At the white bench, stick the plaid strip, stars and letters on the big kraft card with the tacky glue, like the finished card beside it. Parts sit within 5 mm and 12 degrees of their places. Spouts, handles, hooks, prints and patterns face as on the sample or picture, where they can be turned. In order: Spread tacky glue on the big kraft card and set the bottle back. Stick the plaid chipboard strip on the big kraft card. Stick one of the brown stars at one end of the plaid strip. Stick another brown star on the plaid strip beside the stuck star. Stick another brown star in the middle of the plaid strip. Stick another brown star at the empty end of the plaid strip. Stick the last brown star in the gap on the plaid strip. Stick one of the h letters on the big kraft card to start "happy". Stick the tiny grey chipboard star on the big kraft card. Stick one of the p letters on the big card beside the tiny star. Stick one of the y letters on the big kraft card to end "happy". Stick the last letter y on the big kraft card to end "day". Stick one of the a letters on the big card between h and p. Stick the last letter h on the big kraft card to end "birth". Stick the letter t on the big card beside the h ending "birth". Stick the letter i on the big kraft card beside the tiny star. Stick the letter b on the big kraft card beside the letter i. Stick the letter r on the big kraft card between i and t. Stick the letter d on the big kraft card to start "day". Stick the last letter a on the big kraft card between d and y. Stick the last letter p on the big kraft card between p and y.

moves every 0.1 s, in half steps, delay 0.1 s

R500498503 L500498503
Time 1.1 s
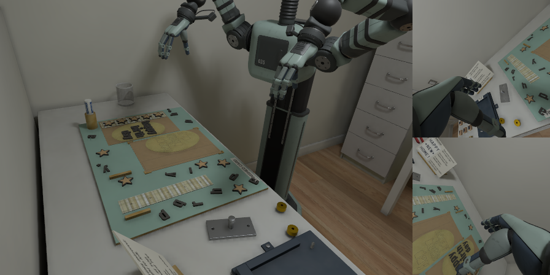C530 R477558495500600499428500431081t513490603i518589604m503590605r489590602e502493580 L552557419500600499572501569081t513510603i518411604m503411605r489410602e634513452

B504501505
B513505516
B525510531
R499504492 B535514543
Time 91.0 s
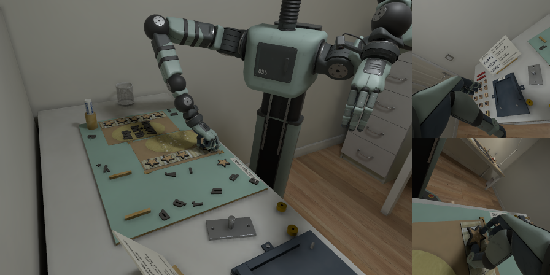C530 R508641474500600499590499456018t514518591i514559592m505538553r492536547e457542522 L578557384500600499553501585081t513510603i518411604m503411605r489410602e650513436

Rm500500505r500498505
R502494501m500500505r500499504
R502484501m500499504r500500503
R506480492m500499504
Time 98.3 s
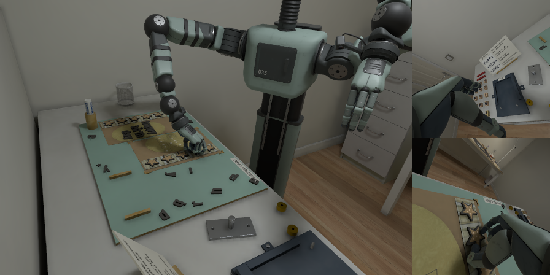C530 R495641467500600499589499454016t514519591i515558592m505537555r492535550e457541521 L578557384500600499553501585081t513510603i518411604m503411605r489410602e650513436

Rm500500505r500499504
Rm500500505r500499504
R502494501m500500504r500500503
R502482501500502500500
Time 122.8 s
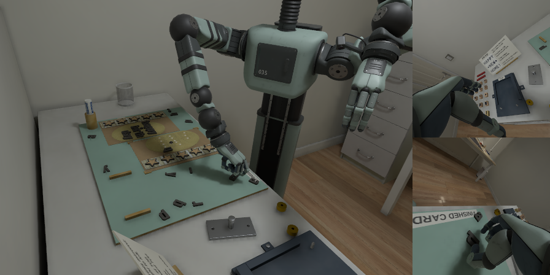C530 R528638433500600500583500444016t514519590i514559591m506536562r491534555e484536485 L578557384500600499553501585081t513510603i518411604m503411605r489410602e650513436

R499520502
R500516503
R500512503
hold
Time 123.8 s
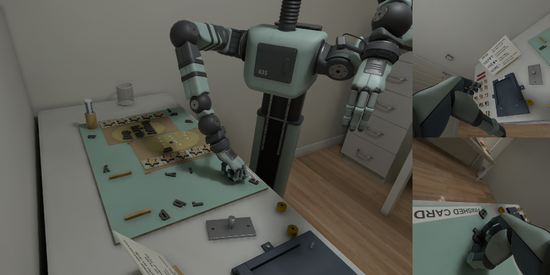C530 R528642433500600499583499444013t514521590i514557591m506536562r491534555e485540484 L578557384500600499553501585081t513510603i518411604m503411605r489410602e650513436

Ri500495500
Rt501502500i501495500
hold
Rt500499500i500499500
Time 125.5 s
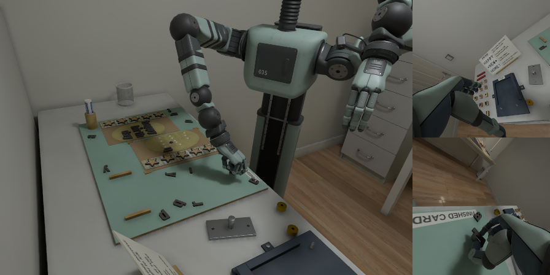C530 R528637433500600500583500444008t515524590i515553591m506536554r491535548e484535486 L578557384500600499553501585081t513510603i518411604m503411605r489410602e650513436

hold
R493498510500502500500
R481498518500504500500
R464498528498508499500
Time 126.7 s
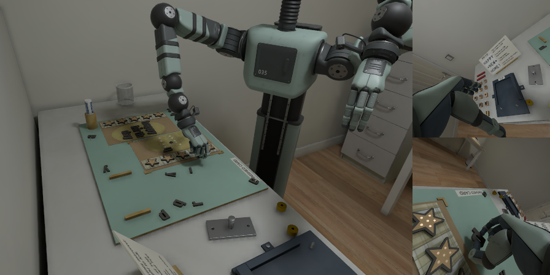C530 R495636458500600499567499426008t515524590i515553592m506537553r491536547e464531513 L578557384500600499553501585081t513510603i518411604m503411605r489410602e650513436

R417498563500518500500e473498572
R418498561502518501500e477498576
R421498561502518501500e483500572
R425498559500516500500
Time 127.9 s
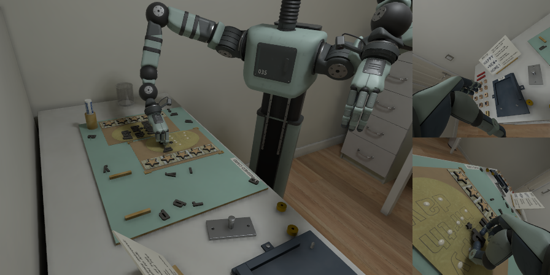C530 R464641481500600499549499413008t514524590i515553592m506537553r491536547e456533538 L578557384500600499553501585081t513510603i518411604m503411605r489410602e650513436

hold
hold
hold
hold
hold
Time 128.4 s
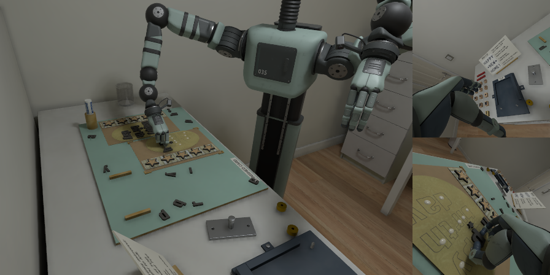C530 R464641481500600499549499413008t514524590i515553592m506537553r491536547e456534538 L578557384500600499553501585081t513510603i518411604m503411605r489410602e650513436

R503498500
hold
hold
hold
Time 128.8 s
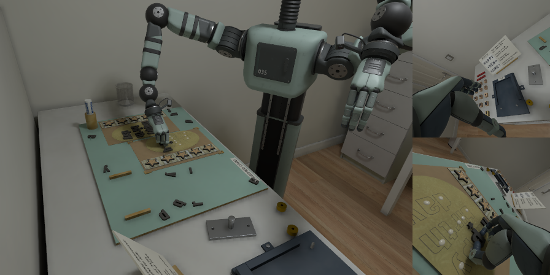C530 R464641481500600499549499413008t514524590i515553592m506537553r491536547e456534538 L578557384500600499553501585081t513510603i518411604m503411605r489410602e650513436

Rt500503499i501496498
Rt501500500i500499500
Rt500499500i500501500
hold
Rt500498500i500502500
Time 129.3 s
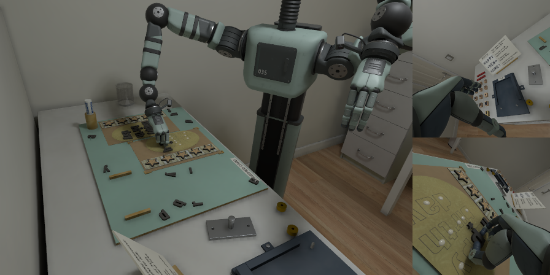C530 R464641481500600499549499413010t514523590i515554592m506537553r491536547e456534538 L578557384500600499553501585081t513510603i518411604m503411605r489410602e650513436

hold
Rt499496500i499504500
Rt499498500i499504500m500499504r500499504
Rt500499500m500499506r500498505
Rm500499506r500498506
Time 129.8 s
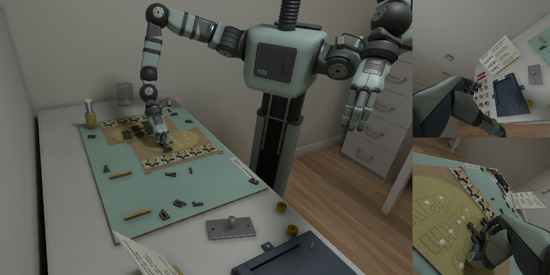C530 R464641481500600499549499413015t513520591i514558592m506537555r491535549e456534538 L578557384500600499553501585081t513510603i518411604m503411605r489410602e650513436

R502492501m500500505r500499504
R502482501m500500504r500500503
R504476491500506500500
R509480472500514500500
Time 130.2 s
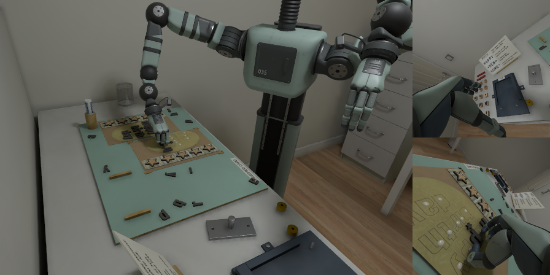C530 R464640481500600499549499413014t514520591i514559592m506536561r491534554e457532539 L578557384500600499553501585081t513510603i518411604m503411605r489410602e650513436

R512488448500522500500
R516496429500530500500
R517498418500536500500
R518498413499538502500
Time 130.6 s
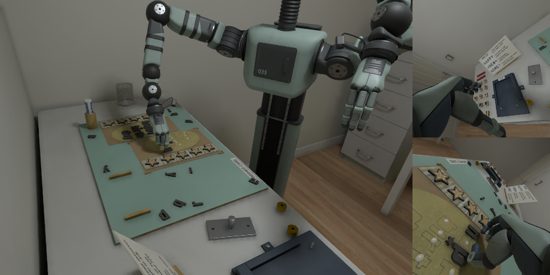C530 R467637470501600499534499406014t514520591i514559592m506536562r491534555e457532533 L578557384500600499553501585081t513510603i518411604m503411605r489410602e650513436

R519496412499538502500
R520496415500538500500
R518498421500536500500
R516498429497532500500
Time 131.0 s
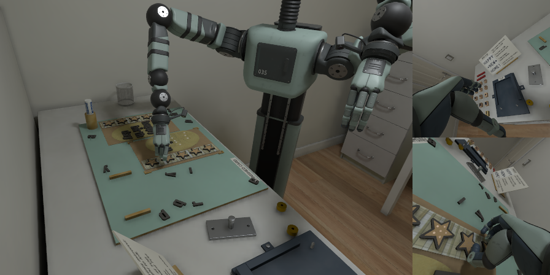C530 R470637451500600500506500400014t514520591i514559592m506536562r491534555e461532518 L578557384500600499553501585081t513510603i518411604m503411605r489410602e650513436

R512498444497526500500
R509498459500520500500e517512461
R506498472500514500500
R503498482500508500500
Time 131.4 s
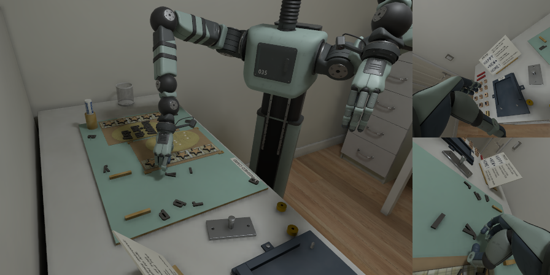C530 R473636436500600499484499401014t514520591i514559592m506536562r491534555e467534505 L578557384500600499553501585081t513510603i518411604m503411605r489410602e650513436

R503498490500504500500
hold
hold
hold
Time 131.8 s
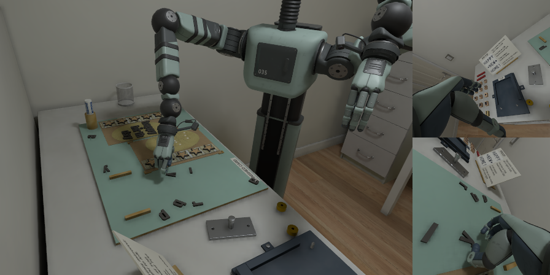C530 R474636434500600499481499402014t514520591i514559592m506536562r491534555e467534504 L578557384500600499553501585081t513510603i518411604m503411605r489410602e650513436

hold
hold
R499500504
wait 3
R500506503t501503500i501496500
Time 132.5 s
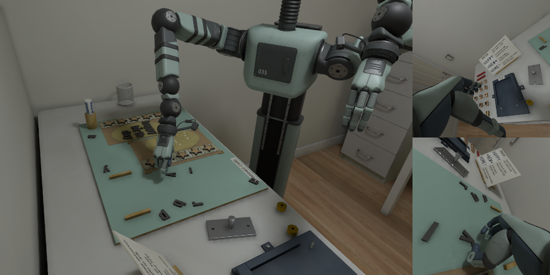C530 R474636435500600499481499402014t514520591i514559592m506536562r491534555e467534504 L578557384500600499553501585081t513510603i518411604m503411605r489410602e650513436

R500514503t500503499i500497499
R499516502t501510497i502490496m500500498r500500499
R499516502t500501500i500498500m499500500r500500501
R500516503t500501500i500497500r501500500
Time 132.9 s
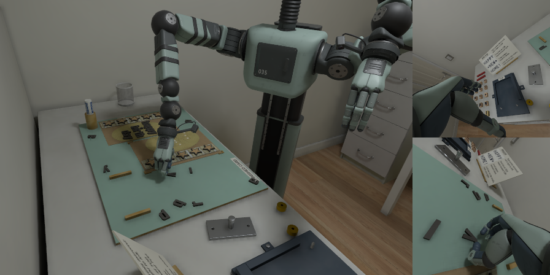C530 R474639435500600499481499402005t515526589i515552590m506536561r491534555e467537503 L578557384500600499553501585081t513510603i518411604m503411605r489410602e650513436

R500512503t501508497i502491496m500500499r500500498
R500508503t500499501i500501501m500500501r500500501
R500508503t500498501r500500501
Ri498507503
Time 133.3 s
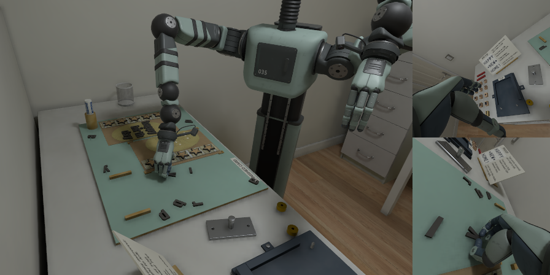C530 R474642434500600499481499402000t515529588i516548589m505536562r492534555e467539502 L578557384500600499553501585081t513510603i518411604m503411605r489410602e650513436

Rt500495503
Rt500494503
hold
Rt499493504
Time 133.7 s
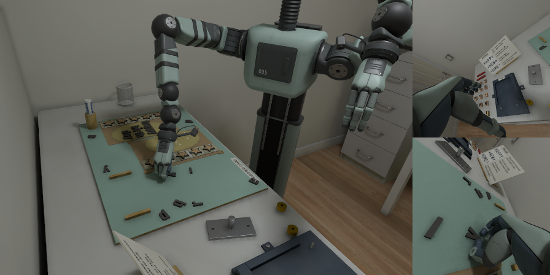C530 R473642434500600499481499402005t515528588i515554592m505536562r492534556e467539502 L578557384500600499553501585081t513510603i518411604m503411605r489410602e650513436

R500502503t499496503
R500498503t499500500
Rt500505498i500496498m500500499r500500499
Rt500501499i500499500m500501500r500499500
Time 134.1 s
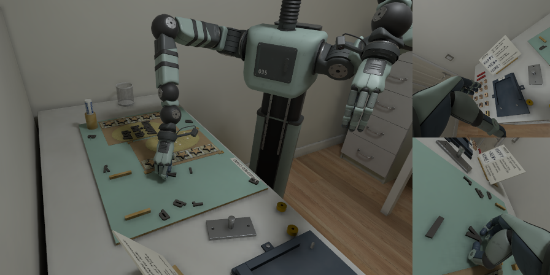C530 R474642435500600499481499402007t514525590i515553591m505536562r492534556e467539502 L578557384500600499553501585081t513510603i518411604m503411605r489410602e650513436

Ri500500501r500499500
Rt500499501r500500501
Ri500499501r500501500
Rt500504500i500495500
Rt500505500
Ri500495500
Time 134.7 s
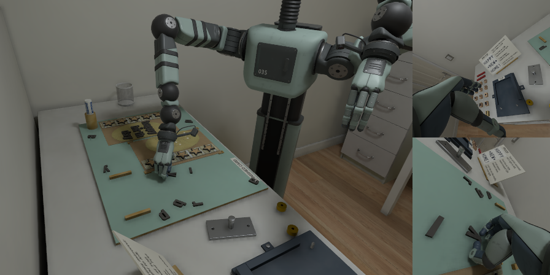C530 R474642435500600499481499402006t514526591i515552592m505537562r492534556e467539502 L578557384500600499553501585081t513510603i518411604m503411605r489410602e650513436

Rt500503500i500495500
Rt500498500i500499500
Rt501501498i501497498m500500499r500500499
Rt501504497i501496497m500500497r500500497
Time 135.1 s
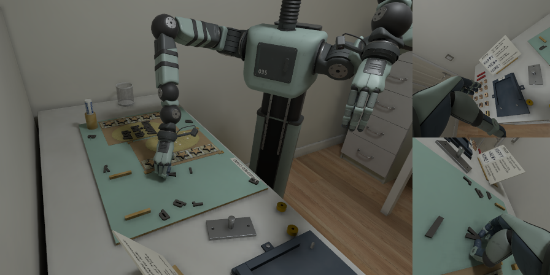C530 R474642435500600499481499402002t514528591i515548592m505537562r492534555e467539502 L578557384500600499553501585081t513510603i518411604m503411605r489410602e650513436

R500498503t501506497i501495497
R500494503t501507497i501494497m500500497
R499488502m500500497r500500498
R500480503r500500498
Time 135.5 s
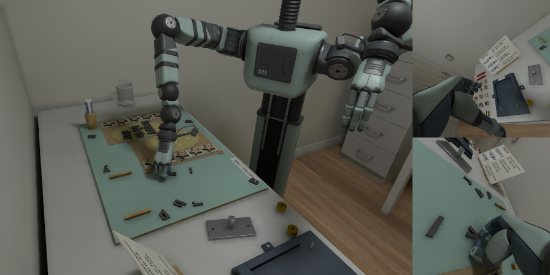C530 R474642435500600499481499402001t515529590i516547591m505537559r492534553e467538502 L578557384500600499553501585081t513510603i518411604m503411605r489410602e650513436

R500474503m500500497r500500498
R499476502r500500498
R502484501
R502492501t500506497m500500498r500500498
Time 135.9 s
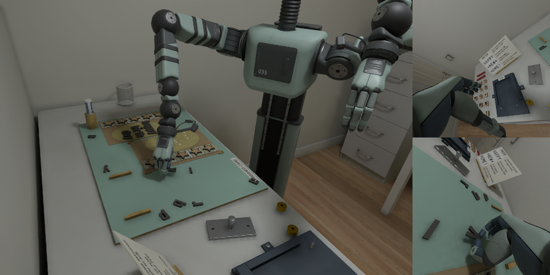C530 R473638435500600499481499402000t515529590i516547591m505537556r492534550e467535504 L578557384500600499553501585081t513510603i518411604m503411605r489410602e650513436

hold
hold
R498498509499512502500m500501498r500501499
R497498520499522502500
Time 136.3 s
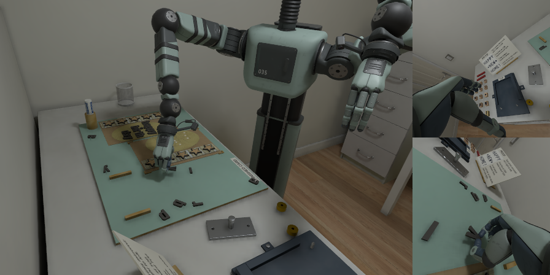C530 R473637435500600499480499402000t515529590i516547591m505537554r492534548e467534504 L578557384500600499553501585081t513510603i518411604m503411605r489410602e650513436

R497498528500532500500
R493498535500542500500r500501499
R493498542500552500500
R492498547502560501500e509502484
